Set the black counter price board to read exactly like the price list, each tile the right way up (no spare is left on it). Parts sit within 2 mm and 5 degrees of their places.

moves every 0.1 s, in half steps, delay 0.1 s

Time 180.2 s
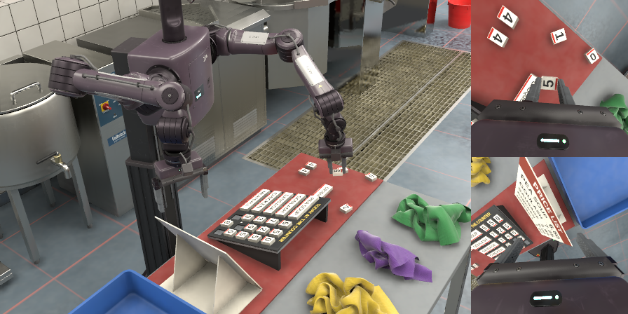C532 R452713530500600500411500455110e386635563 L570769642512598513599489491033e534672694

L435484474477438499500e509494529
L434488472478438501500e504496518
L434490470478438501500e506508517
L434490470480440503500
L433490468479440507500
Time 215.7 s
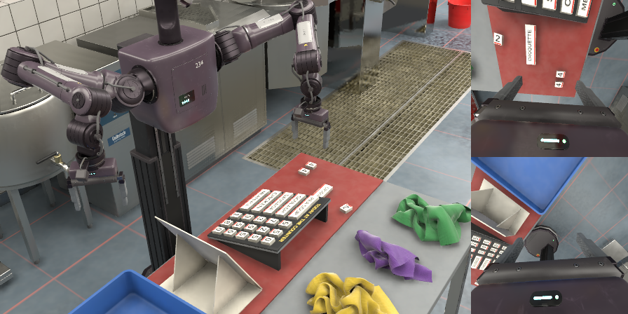C532 R399713531500600500400500490110e349635585 L548745652500600500421500562110e548655723

done
